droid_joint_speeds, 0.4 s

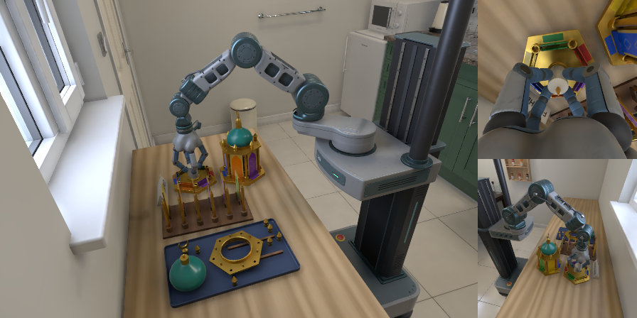R joints 48 -34 45 87 0 48 -111, 604 -231 67, 0 0 -100, -12 99 0, 31, tips 0 -24 156, 26 0 157, 0 26 157, -24 0 157. Torso joints 582. Base. Camera 665 800 730, -20 -82 -54, -96 28 -7

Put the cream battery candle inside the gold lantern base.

[-0.01, 0.00, 0.04, 0.00, 0.00, -0.03, 0.00, 0.89, 0.000, 0.000, 0.000, 0.000, 0.003, 0.000, 0.000, 0.000, 0.000, 0.000, 0.003, 0.000, 0.000, 0.000, 0.000, 0.000]
